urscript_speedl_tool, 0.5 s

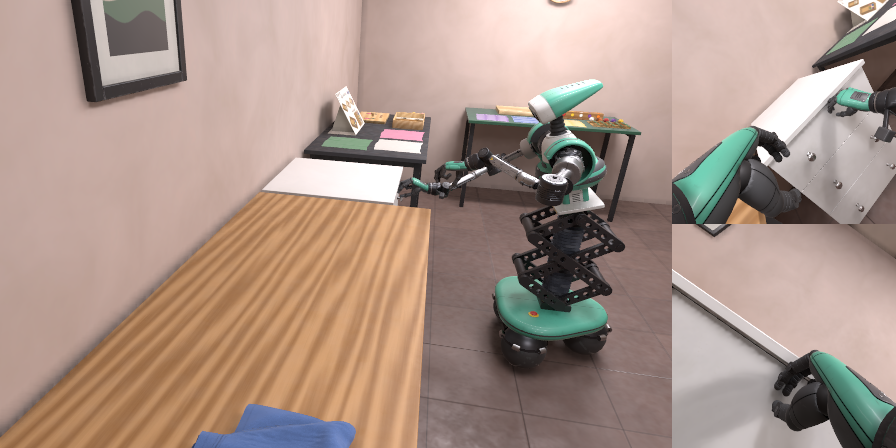R 352 807 2343, -83 56 2, -56 -83 3, 12, tips 15 33 124, 24 60 126, 6 60 126, -10 40 66, -22 39 59. L 499 660 2068, -30 94 16, 82 34 -47, 46, tips 15 -16 125, 24 -77 125, 6 -78 125, -10 -40 66, -21 -39 60. Base. Camera 1540, 1 39 92, 100 -3 0

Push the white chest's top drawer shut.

speedl(in_tool([0.001, -0.006, -0.006, -0.01, 0.00, 0.00]), a=5) # right
rq_move(214) # right
set_thumb([0.000, 0.000, 0.000]) # right
set_index([0.000, 0.000, 0.000]) # right
set_middle([0.002, 0.002, -0.002]) # right
set_ring([0.000, 0.000, 0.000]) # right
set_little([0.000, 0.000, 0.000]) # right
speedl(in_tool([0.000, 0.001, 0.001, 0.00, 0.00, 0.00]), a=5) # left
rq_move(131) # left
set_thumb([0.000, 0.000, 0.000]) # left
set_index([0.000, 0.000, 0.000]) # left
set_middle([0.000, 0.000, 0.000]) # left
set_ring([0.000, 0.000, 0.000]) # left
set_little([0.000, 0.000, 0.000]) # left
set_base([0.000, 0.000, 0.000])
